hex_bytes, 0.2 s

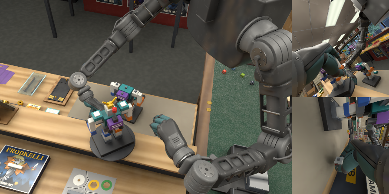R -154 943 636, -6 71 -70, 100 0 -8, 13, tips 15 26 124, 15 66 125, 7 44 65, -10 41 57. L 77 686 477, -41 64 65, 34 77 -54, 21, tips 14 -21 125, 16 -72 126, 6 -43 75, -10 -40 66. Base. Camera 979, 4 75 66, 100 -6 0

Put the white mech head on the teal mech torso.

7E37D971D7F78D598FFEE80080080080080080080080D7FF800800800800800800800800800C74800800800800800800800800800800800800800800800
